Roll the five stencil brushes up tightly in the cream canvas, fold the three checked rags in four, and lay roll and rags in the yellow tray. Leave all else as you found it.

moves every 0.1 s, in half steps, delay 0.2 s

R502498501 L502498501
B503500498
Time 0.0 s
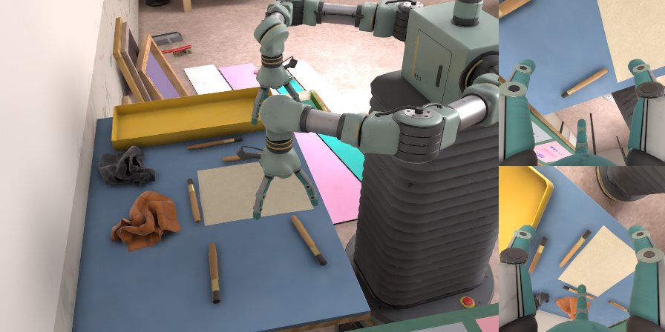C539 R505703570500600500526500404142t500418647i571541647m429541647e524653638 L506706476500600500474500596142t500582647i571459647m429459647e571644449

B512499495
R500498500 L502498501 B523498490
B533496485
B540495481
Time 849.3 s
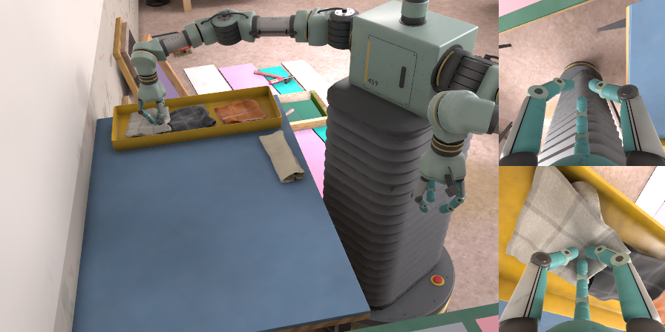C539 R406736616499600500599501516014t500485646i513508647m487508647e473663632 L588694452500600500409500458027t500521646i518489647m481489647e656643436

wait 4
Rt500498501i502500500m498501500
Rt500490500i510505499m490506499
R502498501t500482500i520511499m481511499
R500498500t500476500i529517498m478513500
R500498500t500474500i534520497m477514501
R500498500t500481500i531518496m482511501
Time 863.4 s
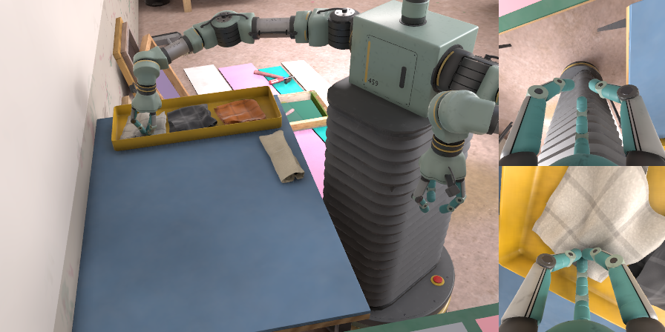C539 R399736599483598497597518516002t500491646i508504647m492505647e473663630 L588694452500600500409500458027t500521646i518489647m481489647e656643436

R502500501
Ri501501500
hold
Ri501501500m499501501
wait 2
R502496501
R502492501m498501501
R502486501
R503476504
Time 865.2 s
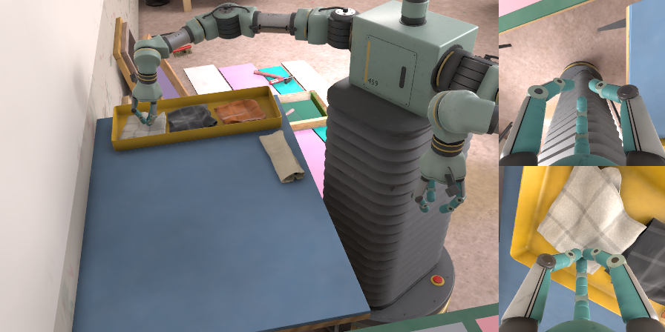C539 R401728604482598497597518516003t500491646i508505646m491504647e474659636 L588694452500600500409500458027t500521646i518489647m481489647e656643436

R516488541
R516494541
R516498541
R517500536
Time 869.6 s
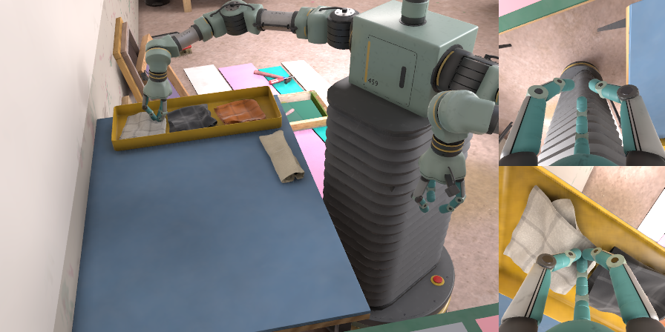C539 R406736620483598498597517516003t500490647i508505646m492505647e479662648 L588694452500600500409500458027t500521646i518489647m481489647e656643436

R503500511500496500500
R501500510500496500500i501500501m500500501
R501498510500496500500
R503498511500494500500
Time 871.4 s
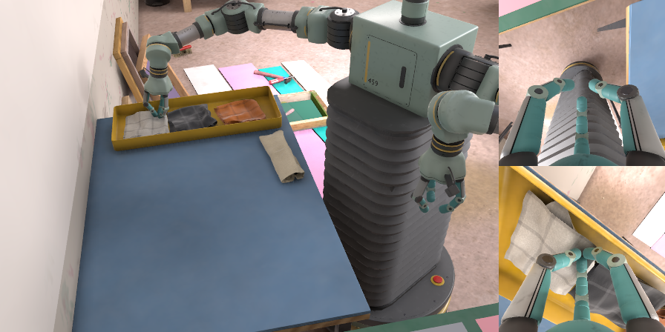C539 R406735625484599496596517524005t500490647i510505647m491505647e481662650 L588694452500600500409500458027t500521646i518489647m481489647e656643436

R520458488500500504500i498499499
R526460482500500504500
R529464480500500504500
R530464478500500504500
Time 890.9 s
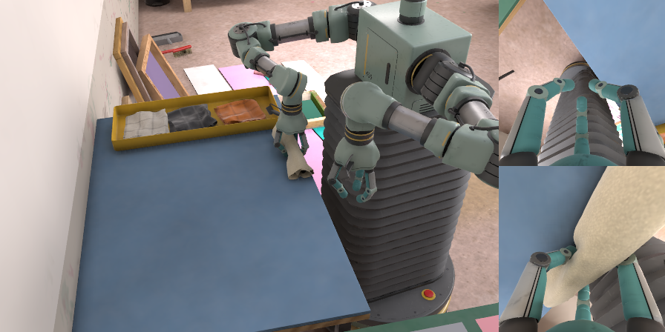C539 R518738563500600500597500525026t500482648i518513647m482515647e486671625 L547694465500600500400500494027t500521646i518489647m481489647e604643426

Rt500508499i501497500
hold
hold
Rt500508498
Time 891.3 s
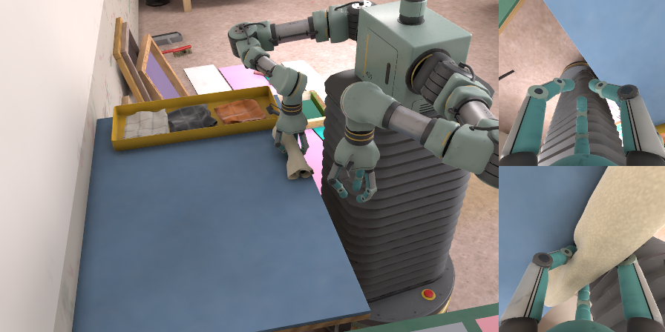C539 R518737563500600500597500525026t500483649i518514647m482515647e486671625 L547694465500600500400500494027t500521646i518489647m481489647e604643426

hold
Rt500508498
hold
hold
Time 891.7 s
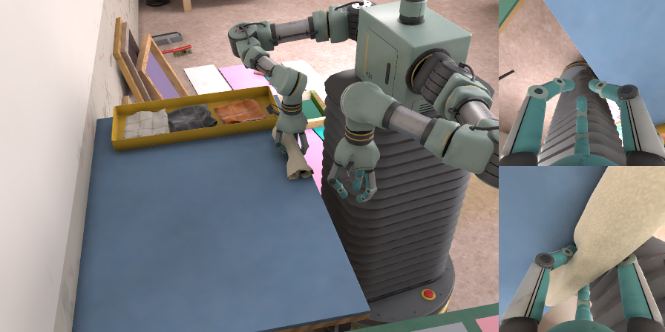C539 R518737563500600500597500525026t500483650i518514647m482516647e486671625 L547694465500600500400500494027t500521646i518489647m481489647e604643426

R502500501499502502500
R504500502498502504500
R504500502497500505500
R503498504498500508500
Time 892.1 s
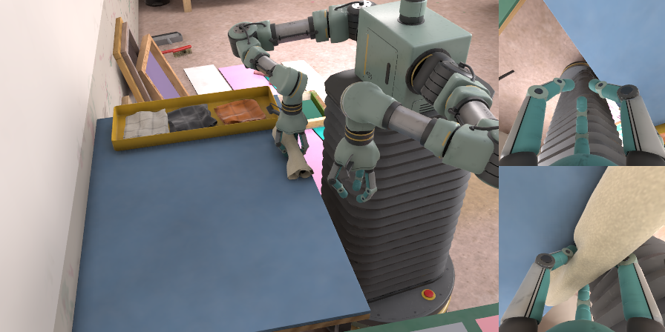C539 R518737563499600500597501524026t500483650i518514647m482516647e486671625 L547694465500600500400500494027t500521646i518489647m481489647e604643426

R503498504498500508500
R504498502498500508500t500508498
R504498502498500508500
hold
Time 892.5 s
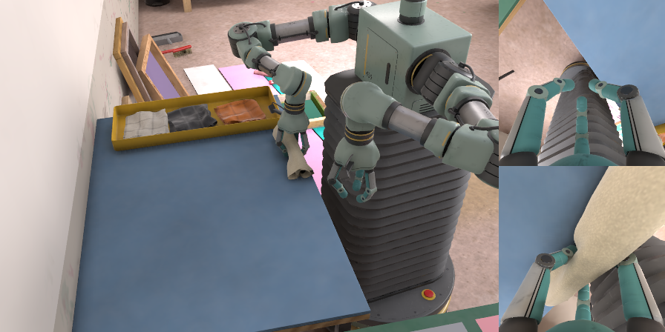C539 R518737563495600499597505524026t500483651i518514647m482516647e486671624 L547694465500600500400500494027t500521646i518489647m481489647e604643426

Rt500508498
R501498503t500508499
hold
hold
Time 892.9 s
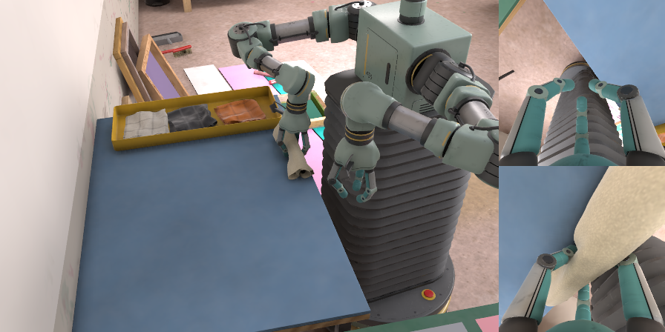C539 R519737563492600498597508524026t500483651i518514647m482516647e486670623 L547694465500600500400500494027t500521646i518489647m481489647e604643426

hold
Rt500509498i500496499
Ri500493498
Rt500508499i500490498
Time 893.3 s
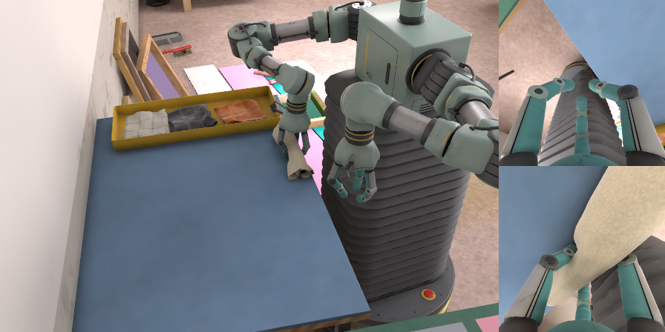C539 R519737563492600498597508524027t500483653i518514647m482516647e486670623 L547694465500600500400500494027t500521646i518489647m481489647e604643426

Ri499488497
Rt500509498i498488497
Ri497487497
Rt500510498i497487497
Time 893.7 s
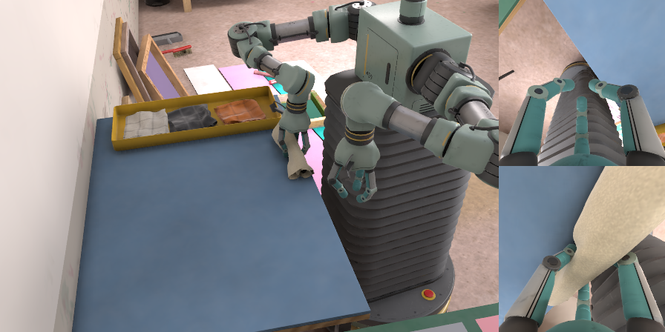C539 R519737563492600498597508524027t500482654i518512647m482516647e486670623 L547694465500600500400500494027t500521646i518489647m481489647e604643426

Rt500510498
Rt500510498
hold
hold
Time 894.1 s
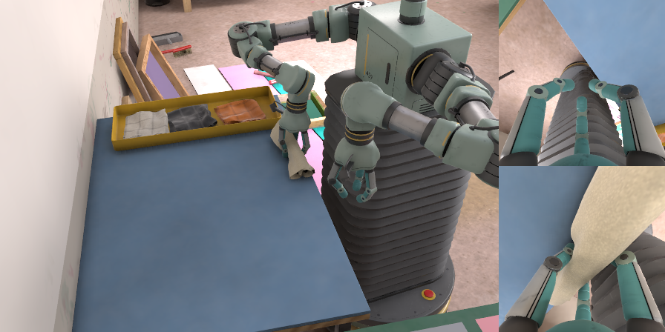C539 R519737563492600498597508524026t500480655i518509646m482516647e486670623 L547694465500600500400500494027t500521646i518489647m481489647e604643426

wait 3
R501500503
R499498502
R499496502
R497494501i500504501
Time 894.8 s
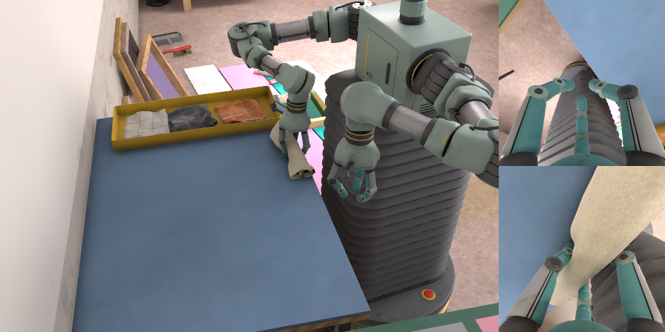C539 R519737563492600498597509524027t500480656i518509646m482516647e486670623 L547694465500600500400500494027t500521646i518489647m481489647e604643426

R499492502t500510498i500506501
R499490502i501507501
R499490502i502502501
R497490501i502496500
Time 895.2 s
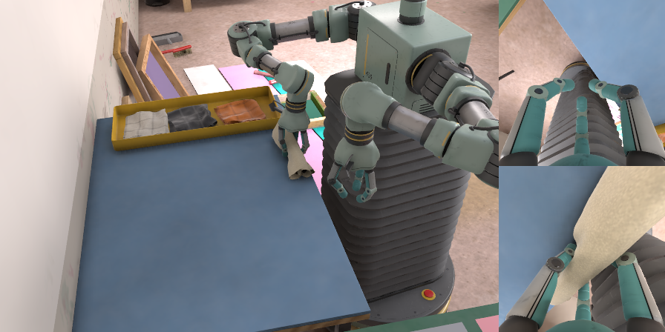C539 R518736563492600498597508524027t500482655i517513647m482516647e486670623 L547694465500600500400500494027t500521646i518489647m481489647e604643426

R497490501t500507499i502490499
R497490501i500489498
R499490502t500508498i498488497
R499490502t500508498i497488496m500494500
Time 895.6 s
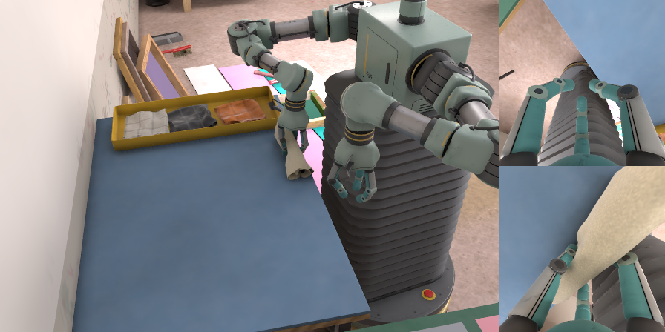C539 R517735563492600498597508524026t500484656i519513647m482514647e486669623 L547694465500600500400500494027t500521646i518489647m481489647e604643426

R499492502i496488496m500491499
R499494502i495490497m501488499
R499494502i494493498m502488498
Rt500511497i495496499m502488497
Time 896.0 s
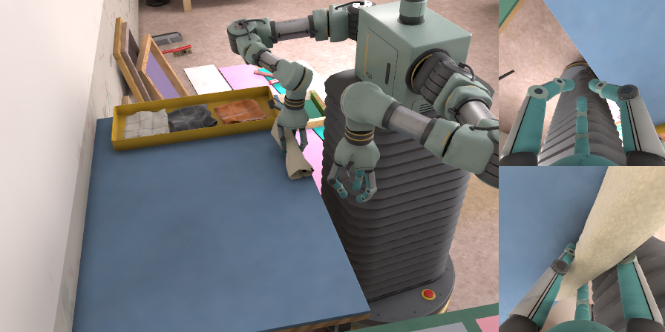C539 R517733563492600498597508524024t500482656i519508646m481512647e486668623 L547694465500600500400500494027t500521646i518489647m481489647e604643426

Rt500512497i496498500m503489496
Rt500513497i498499500m504491496
hold
hold
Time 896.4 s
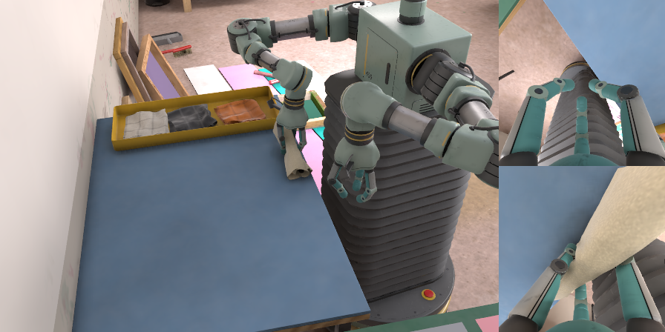C539 R517733563492600498597508524022t500482656i515510647m481508647e486667623 L547694465500600500400500494027t500521646i518489647m481489647e604643426

hold
hold
hold
hold
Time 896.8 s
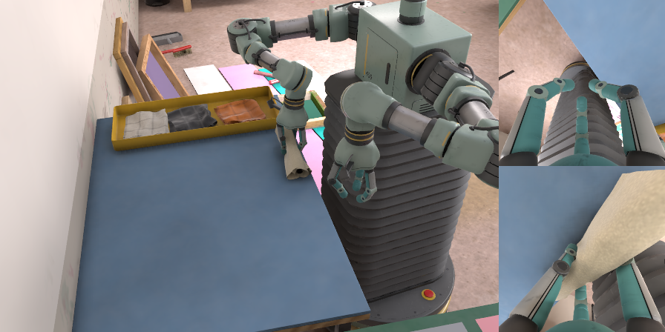C539 R517733563492600498597508524022t500483656i515512647m481508646e486667623 L547694465500600500400500494027t500521646i518489647m481489647e604643426

hold
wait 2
Rt500498500m506500500
Rt500496500i501492500m508502501
Ri501490499m508503500
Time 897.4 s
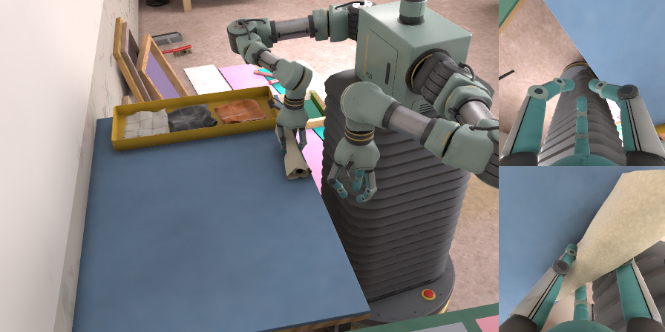C539 R517733563492600498597508524022t500483656i515512647m480508646e486667623 L547694465500600500400500494027t500521646i518489647m481489647e604643426

Ri500496500m506500500
Ri499501500m500498500
Ri498503500m497497500
Ri499503500m495495499
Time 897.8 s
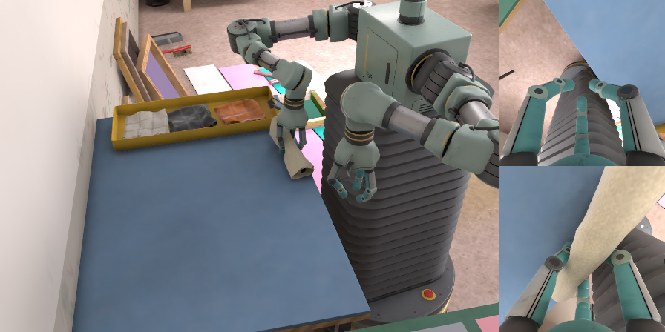C539 R517733563492600498597508524022t500478656i517505647m488512647e486667623 L547694465500600500400500494027t500521646i518489647m481489647e604643426

Rm497498499
Rt500499500
Rm501500500
Rt500498500m501500500
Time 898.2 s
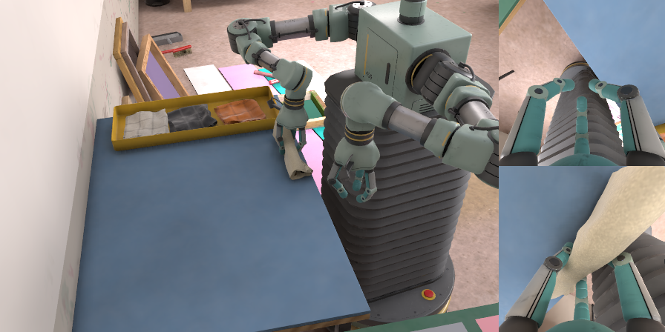C539 R517733563492600498597508524022t500478656i515509647m484508647e486667623 L547694465500600500400500494027t500521646i518489647m481489647e604643426

hold
hold
hold
hold
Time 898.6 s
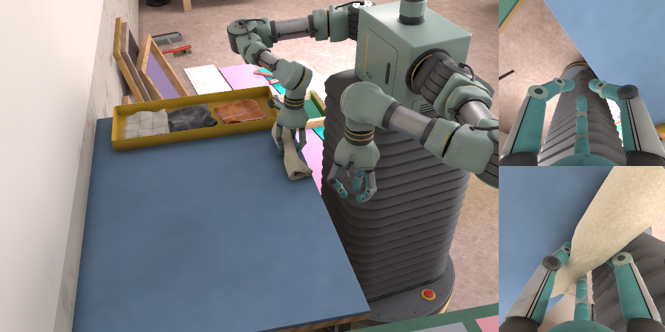C539 R517733563492600498597508524024t500476656i515509647m485509647e486667623 L547694465500600500400500494027t500521646i518489647m481489647e604643426

hold
hold
hold
Rt500510497
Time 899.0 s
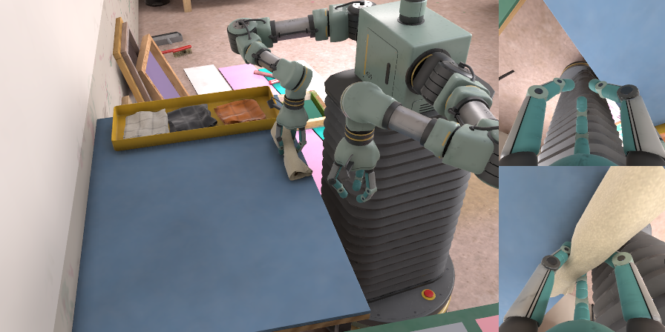C539 R517733563492600498597508524024t500475656i515509647m485509647e486667623 L547694465500600500400500494027t500521646i518489647m481489647e604643426

Rt500513496
Rt500514495
Rt500515494i500498499
Rt500518492
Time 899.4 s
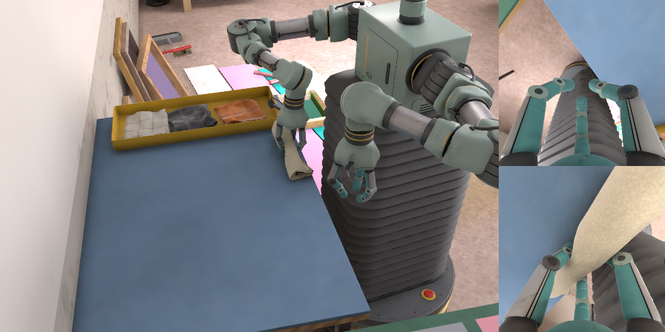C539 R517733563492600498597508524022t500479655i515509647m485509647e486667623 L547694465500600500400500494027t500521646i518489647m481489647e604643426

Rt500521490
Rt500522488
Rt500521488
Rt500521487m500490498
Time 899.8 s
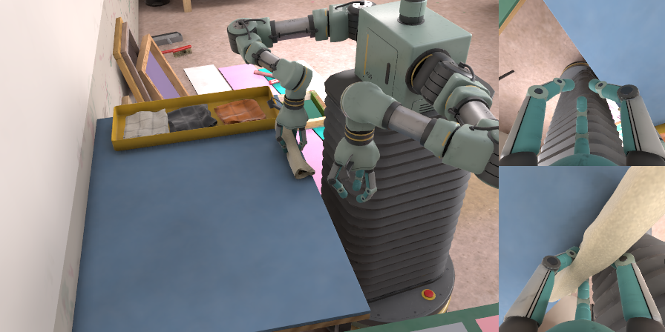C539 R517733563492600498597508524018t500490650i516513647m485514647e486667623 L547694465500600500400500494027t500521646i518489647m481489647e604643426

Rt500520487i499492499m503487497
Rt500520487i497487498m506486496
Rt500520486m506485495
Ri496487498m506485495
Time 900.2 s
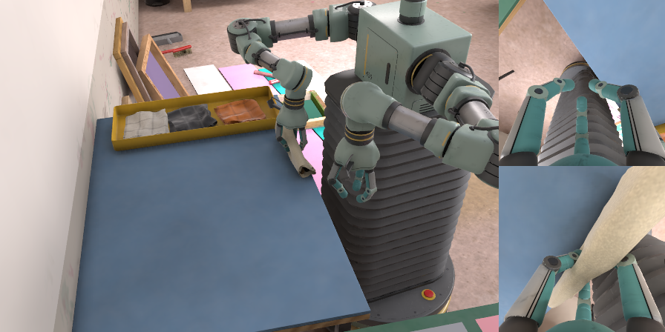C539 R517733562492600498597508524016t500496647i516515647m485516647e486667623 L547694465500600500400500494027t500521646i518489647m481489647e604643426

Rt500519486i496486497m506485495
Rt500519486i495486496
hold
hold
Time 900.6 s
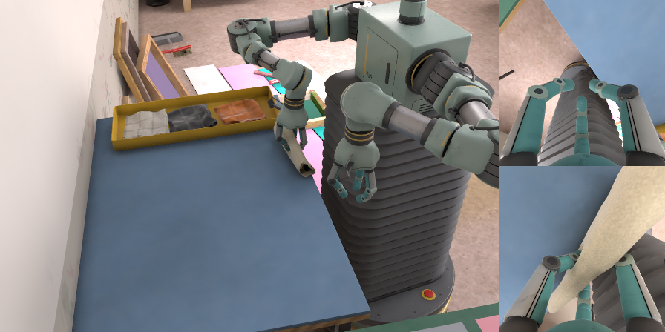C539 R517733563492600498597508524013t500497645i515514647m486515647e486667623 L547694465500600500400500494027t500521646i518489647m481489647e604643426

hold
R501498503499500502500
hold
hold
